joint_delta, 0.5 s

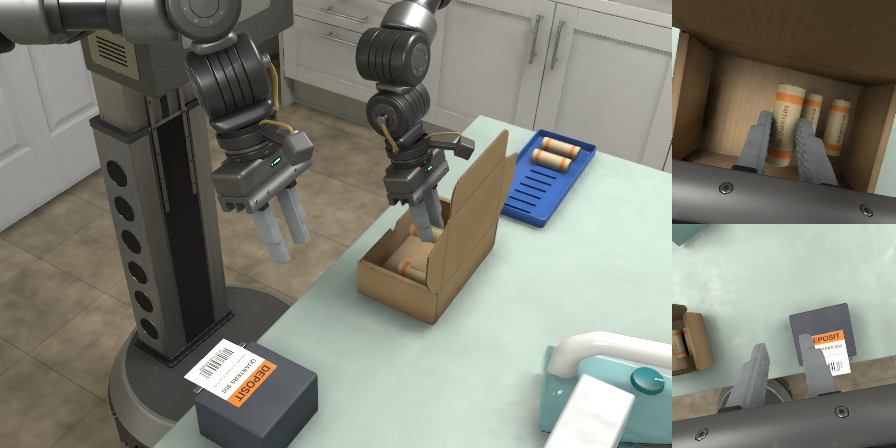R joints 125 49 -117 107 -71 6 -38, 568 -366 274, 34 2 -94, 7 -100 0, 30. L joints 95 -8 -110 79 -71 -11 1, 574 -34 85, 34 3 -94, 7 -100 0, 24. Torso joints 782. Base. Camera 1031 -893 863, -47 62 -62, 80 60 0

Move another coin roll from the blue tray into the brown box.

R500500500501500500501500 L439489465454544463473510 B500500500
